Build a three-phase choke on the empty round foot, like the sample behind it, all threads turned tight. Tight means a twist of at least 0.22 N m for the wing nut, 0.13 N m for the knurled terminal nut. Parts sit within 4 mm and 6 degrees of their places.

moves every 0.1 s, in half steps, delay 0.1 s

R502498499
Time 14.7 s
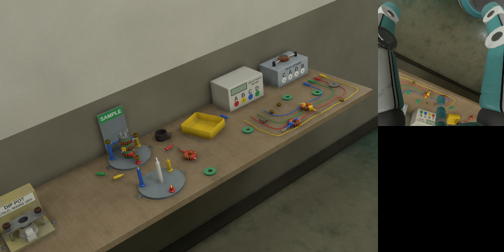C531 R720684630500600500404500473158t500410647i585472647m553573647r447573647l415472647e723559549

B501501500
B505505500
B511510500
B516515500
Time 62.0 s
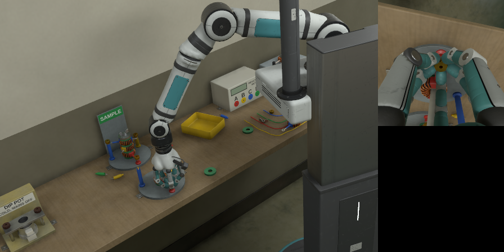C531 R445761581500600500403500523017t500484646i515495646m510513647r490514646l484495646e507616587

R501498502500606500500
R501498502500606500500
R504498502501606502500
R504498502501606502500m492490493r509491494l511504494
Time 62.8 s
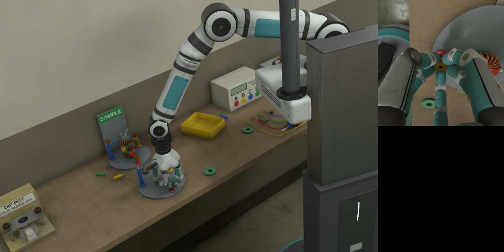C531 R445761581500600500524500597017t500484646i515496646m509513646r490514646l484494646e507616587

R503498501500606500500
R503498501501598502500
R503498501501586502500
R503496501500556500500
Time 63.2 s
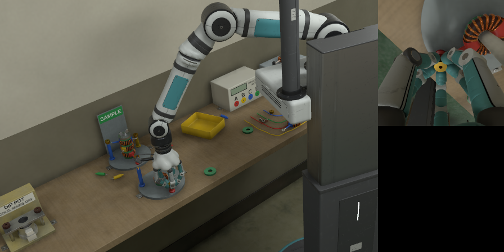C531 R445761581500600500589500546017t500484647i515494646m510513646r490514646l484496646e507616587

R503498501500524500500i490505495r507490494l511502494
hold
hold
R503498501500496500500t500508496i491504495m491492494r507491495l510502495
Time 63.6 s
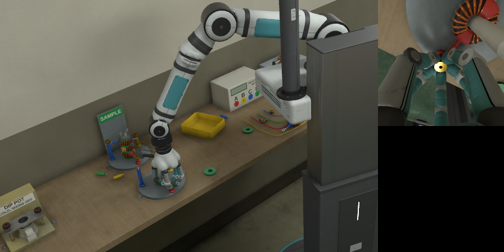C531 R445761581500600500596500529017t500484647i515495646m510513646r490514646l484495646e507616587

R503498501500490500500t500504498i496502498m496496497r503496498l505501498
R503496501500482500500t500499500i500499500m501500500r500500499l500501500
R503496501500472500500i501500500m501500500r500501500l499500500
R503498501500446500500m501500500
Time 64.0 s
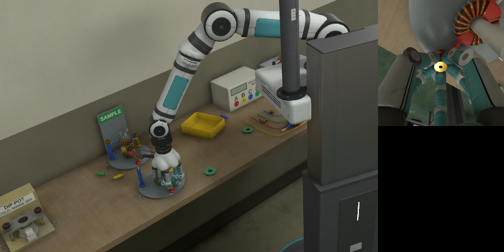C531 R445761581500600500592500538019t500482647i516494647m510514647r489514647l483494647e507616587

R503496501500420500500t500500499i500500499m501501499r500501499l499500499
R502496499500404500500t500498499i501499499r499502499l498500499
R502496499500396500500i501498499m501502500r499501500
R503498501500394500500
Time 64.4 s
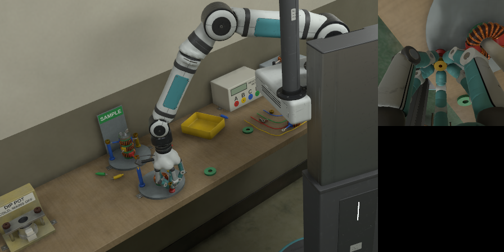C531 R445760581500600500562500579021t500481647i517495646m511514646r489515646l482494646e507616587

R501498502500394500500l500500501
R500498500500394500500i501500500m501501500
R500498500500394500500l501500500
R503498501500396500500
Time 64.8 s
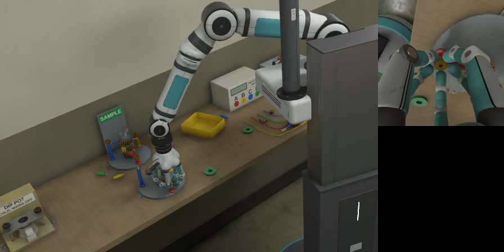C531 R445760581500600500478500597024t500480646i518493646m512516647r488516646l481494647e507616587

R503498501500396500500i501500501l500499500
R503498501500394500500l499500500
R503498501500394500500r500501500
R503498501502394499500
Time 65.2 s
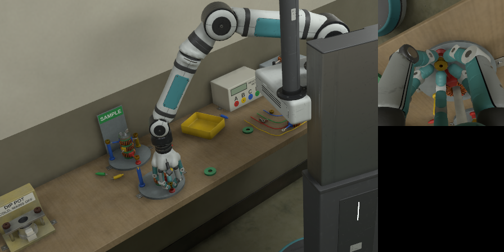C531 R445760581500600500415500553024t500480646i520493647m512516646r488516646l481494646e507616587

R500498500502394499500
R500498500500394500500
R503498501500394500500
R503498501500394500500
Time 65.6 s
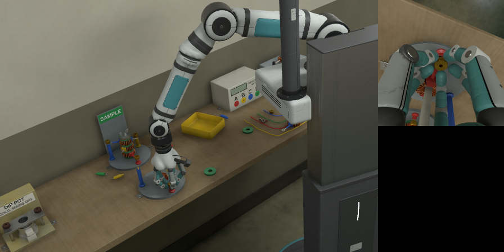C531 R445760581500600500403500477025t500480646i520493647m512516646r488517646l481494646e507616587

R502498499500394500500
R503498501500396500500
R503498501500396500500
R501498502500394500500
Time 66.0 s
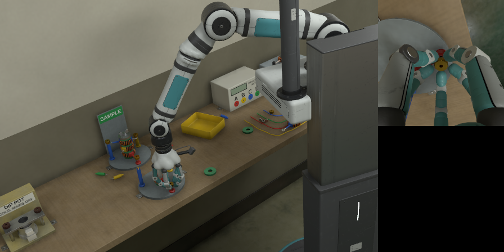C531 R445760581500600500440500420025t500480646i520493647m512516646r488517646l480494646e507616587

R500498500500394500500
R502498499500394500500
R503500501500394500500
R503500501500394500500
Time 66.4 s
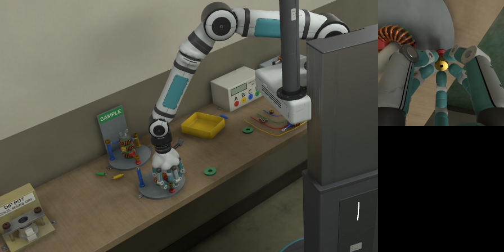C531 R445760581500600500514500401025t500480646i520493647m512516646r488517646l480494646e507616587

R503500501501396502500
R503498501501406502500
R503498501500418500500
R502498499500448500500
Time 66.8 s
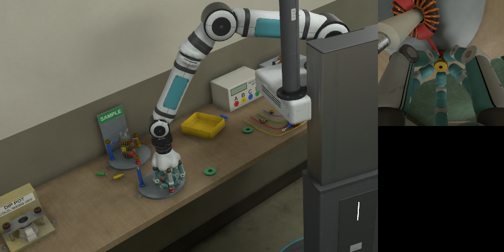C531 R445761581500600500583500444025t500480646i520493647m512516646r488517646l480494646e507616587

R503498501500480500500
R503498501
hold
Ri498501499m499500500r500499500
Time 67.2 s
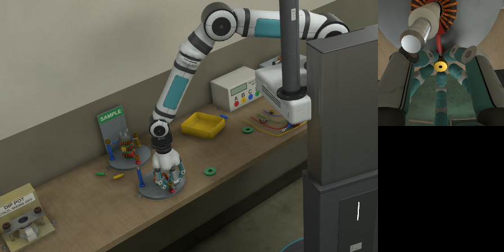C531 R445761581500600500591500458025t500480646i520493647m512516646r488517646l480494646e507616587

R502498499500502500500t500503500i495502499m497497500r502496500l504501500
R502498499500506500500t500504500m497496500
R501498502500516500500i496502500r503496500l504501500
R501500502500526500500i501500500r502498500
R503500501500550500500t500502498i496502497m497496497r503495497l505501497
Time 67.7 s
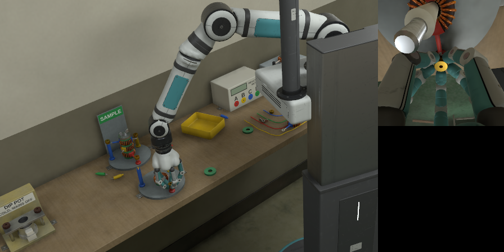C531 R445761581500600500587500451019t500483646i516494647m510514647r490515647l483495647e507616587

R503500501500576500500t500505497i491503495m494492495r505491494l509502495
R503500501500594500500t500507496i487505493m492490493r507488492l512503493
R501498502501602502500i488504494r506489493
R501498502501604502500i489504494r506490494l511504494
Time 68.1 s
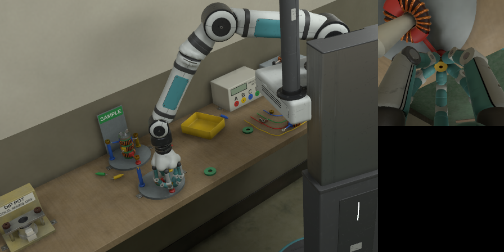C531 R445761581500600500545500411017t500483646i516495646m510513646r491514646l484495646e507616587

R501498502500606500500
R501498502500606500500
R501498502500606500500
R503498501500606500500
